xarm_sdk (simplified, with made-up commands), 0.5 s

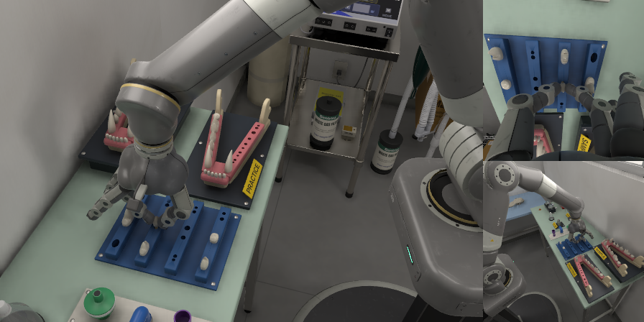R 601 -10 52, 6 -2 -100, 96 -26 6, 5, tips 0 -16 176, 30 107 170, 0 12 178, -30 104 172. Base. Camera 480 554 746, -4 -72 -70, -100 1 5
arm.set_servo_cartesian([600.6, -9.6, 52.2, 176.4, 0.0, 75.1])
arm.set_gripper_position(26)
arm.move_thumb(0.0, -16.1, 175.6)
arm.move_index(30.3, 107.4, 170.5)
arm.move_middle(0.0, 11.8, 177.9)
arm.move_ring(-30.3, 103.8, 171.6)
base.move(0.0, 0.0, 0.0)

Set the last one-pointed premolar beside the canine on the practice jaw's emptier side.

arm.set_servo_cartesian([594.4, -15.9, 147.4, 170.7, -3.0, 67.6])
arm.set_gripper_position(0)
arm.move_thumb(0.0, -7.1, 171.6)
arm.move_index(30.3, 100.1, 174.2)
arm.move_middle(0.0, -2.3, 171.8)
arm.move_ring(-30.3, 94.8, 175.6)
base.move(0.2, 0.0, 0.0)
